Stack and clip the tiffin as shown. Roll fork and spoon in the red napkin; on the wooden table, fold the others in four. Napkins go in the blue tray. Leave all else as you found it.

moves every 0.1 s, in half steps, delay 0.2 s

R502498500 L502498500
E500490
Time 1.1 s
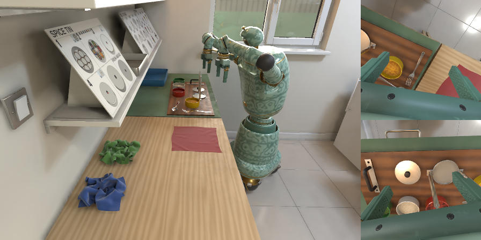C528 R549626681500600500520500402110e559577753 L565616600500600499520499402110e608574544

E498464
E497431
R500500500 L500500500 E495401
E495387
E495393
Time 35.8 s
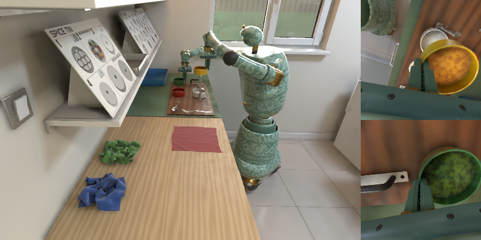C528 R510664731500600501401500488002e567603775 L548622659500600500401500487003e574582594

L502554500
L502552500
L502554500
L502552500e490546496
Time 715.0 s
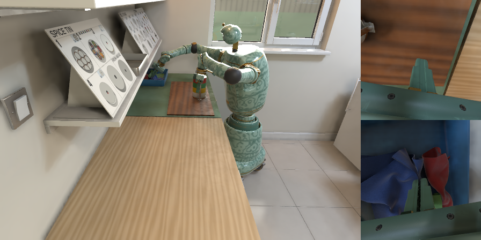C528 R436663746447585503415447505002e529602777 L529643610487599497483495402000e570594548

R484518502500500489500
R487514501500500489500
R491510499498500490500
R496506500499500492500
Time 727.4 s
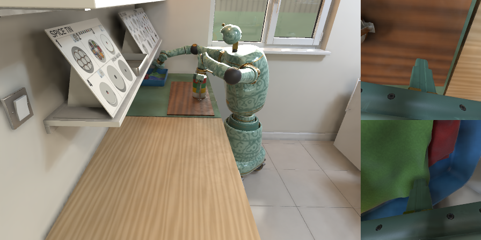C528 R434668797453583530412454489000e531606781 L529643610487599497483495402000e570594548

R500506500
R501502502499500498500
hold
hold
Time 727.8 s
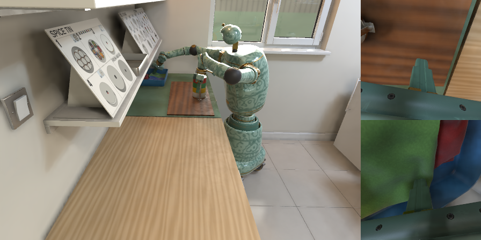C528 R434670798454584530411455490000e530607779 L529643610487599497483495402000e570594548

hold
R502496499501500502500
R504492498500500504500
R507486497500498506500
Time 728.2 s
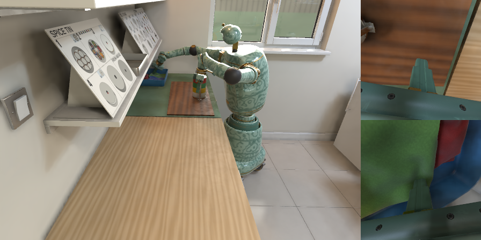C528 R434670797454584530411455490000e530607779 L529643610487599497483495402000e570594548

R509480494499496509500
R511474491498496512500
R512472487496496512510
R514470481495496513508
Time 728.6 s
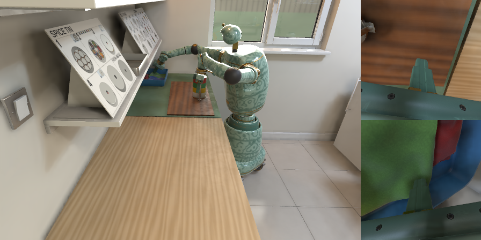C528 R436665796448580528415449488000e535604784 L529643610487599497483495402000e570594548

R515470474493496514503
R517472467491496515500
R516472461491498515506
R516476455491498510500
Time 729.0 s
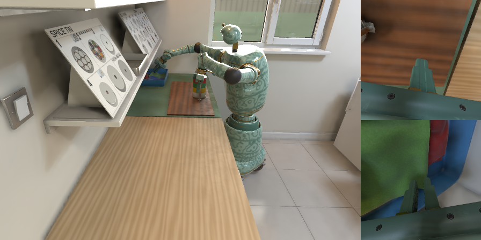C528 R439659790439576522421440489019e542603791 L529643610487599497483495402000e570594548

R514476449490498508506
R513480443489498505500
R514482438488498503505
R513482436488500503500e499488498
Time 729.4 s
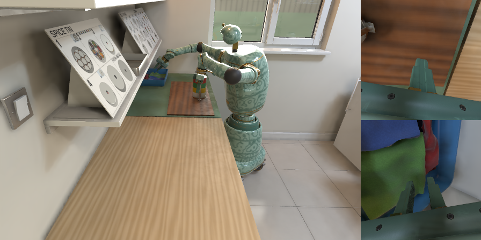C528 R442655779435574516424435493030e546602794 L529643610487599497483495402000e570594548

R513484436488500503504
R511484442490500502500
R510488451492498501500
R507490465494498500500
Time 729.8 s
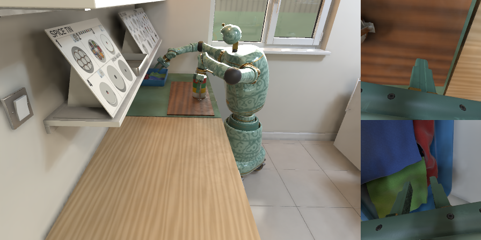C528 R445652767434574511425433498034e545601793 L529643610487599497483495402000e570594548

R504492479496500500500
R503496490
R503498497498500501500
hold
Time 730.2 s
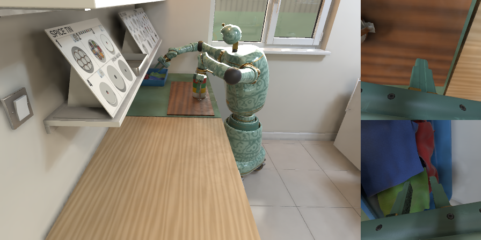C528 R446650762433574508426433500034e545600793 L529643610487599497483495402000e570594548

hold
R503496492500500500503
R506492483500500500504 L502500499500500500510
R512484467497500499500 L502498499500500500509
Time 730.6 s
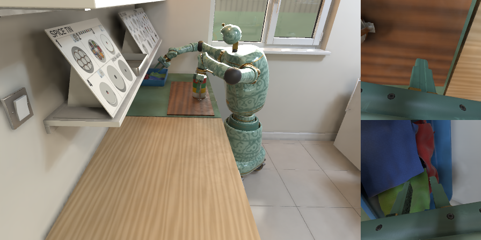C528 R446650761433574507426433500037e545600793 L529643610487599497483495402000e570594548

R517478452497500499503 L500498500500500500505
R521472440496500502500
R524468432496500502503 L502500499500500500511
R525466429497500499500e484474483
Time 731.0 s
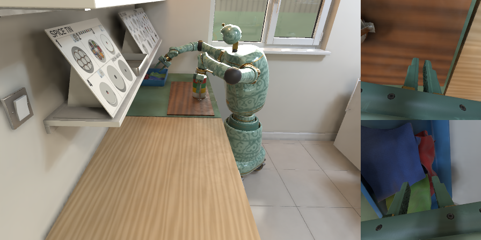C528 R449646752433574506426433501041e544598792 L529643610487599497483495402015e570594548

R525466429497500497503e483470479 L503500501500500500507
R529466432498500496500e484470476
R532462435500500494503e483468474 L500498500500500500507
R533456439500500489500e483460470
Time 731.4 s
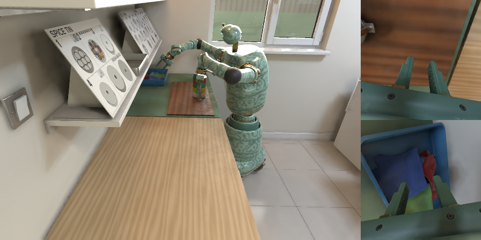C528 R456638736434575505425434503050e541593788 L529643610487599497483495402035e570594548

R535454443501500487503 L502498499500500500507
R536452444503500486500
R536452446502500484503 L501500502501500502506
R535452449504498483500 L500500500
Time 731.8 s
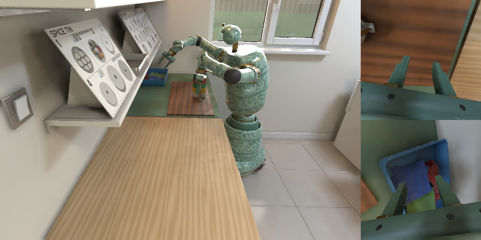C528 R462630725441580506420440502053e537584781 L529643610487599497483495402042e570594548

R534452452506496483503 L502498499500500500506
R529454456508494482500 L502498499
R527456461510490481503 L501498502500500500505
R526456463513486479500 L500500500
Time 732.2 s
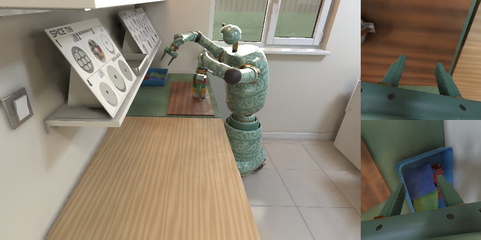C528 R469619714452587508412452497062e535575772 L529643610487599497483495402059e570594548

R525456466513486479500 L502500499500500500505
R522460469511486480500
R516466476511488485504
R512476482508492488500 L501498502
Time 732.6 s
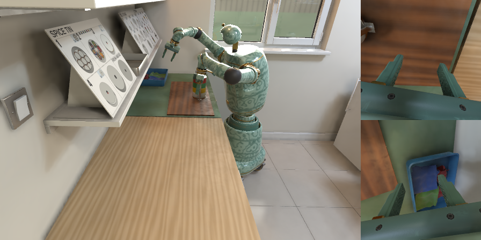C528 R474611708463592512408465485062e534567761 L529643610487599497483495402064e570594548

R508484488506496493500
R505492496503498497500
hold
hold
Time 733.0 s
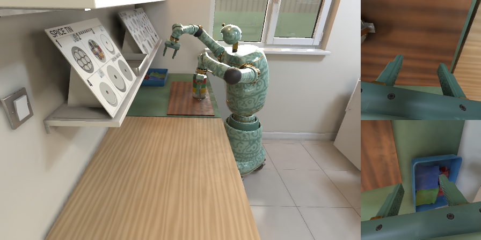C528 R475608705468594515406472480066e534563756 L529643610487599497483495402064e570594548

R498506505497502503496
R494512511494504507488
R489522522492508512500
R483530528490512517489
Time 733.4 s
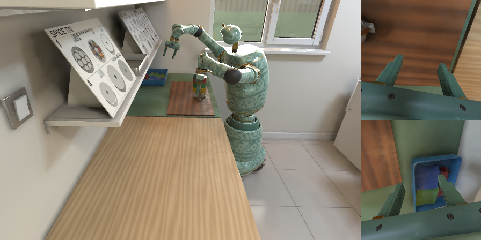C528 R474609707466593513407468482054e534565758 L529643610487599497483495402064e570594548

R480540536485514521500
R477546539484514524489
R472550544485514526500
R467554546487510522490
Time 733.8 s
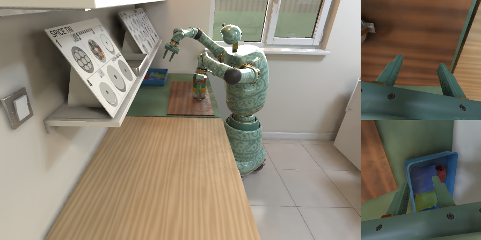C528 R470619714452588508412453496032e535572769 L529643610487599497483495402064e570594548

R461556548490506519500
R459558547494504517491
R457558543496502517500
R456556540499500513496
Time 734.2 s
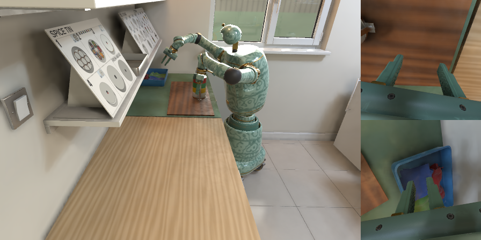C528 R462629723442581505419442503013e536583779 L529643610487599497483495402064e570594548

R458554534499500509500
R461550527
R463544520499500503500
R466540512501498502493
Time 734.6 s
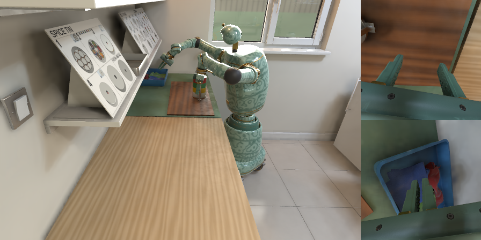C528 R453641730437578504422437504007e535592782 L529643610487599497483495402064e570594548

R471536509500500500500
R475528508
R481520506
R488512503
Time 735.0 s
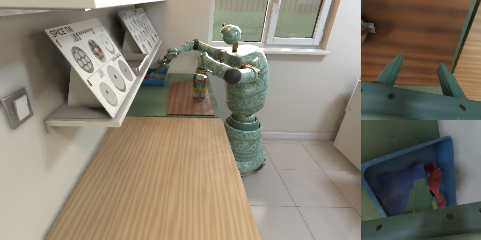C528 R447649732437578504422437504000e532596780 L529643610487599497483495402064e570594548

R496506502
hold
hold
hold
